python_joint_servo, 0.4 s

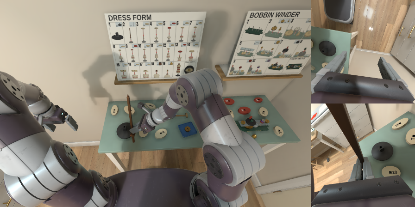R joints -22 18 36 107 -87 -44 -134, 356 97 160, -1 75 -66, 94 -22 -26, 9. L joints 38 15 11 109 0 46 -38, 342 410 229, 0 0 -100, 0 100 0, 94. Torso joints 713. Base. Camera 18 -2 783, 63 -3 -77, -4 -100 0
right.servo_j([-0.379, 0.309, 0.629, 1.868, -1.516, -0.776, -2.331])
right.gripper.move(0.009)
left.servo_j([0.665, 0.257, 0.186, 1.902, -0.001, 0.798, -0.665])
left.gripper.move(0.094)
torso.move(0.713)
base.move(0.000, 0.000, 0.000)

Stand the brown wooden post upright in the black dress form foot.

right.servo_j([-0.413, 0.324, 0.625, 1.774, -1.571, -0.764, -2.487])
right.gripper.move(0.000)
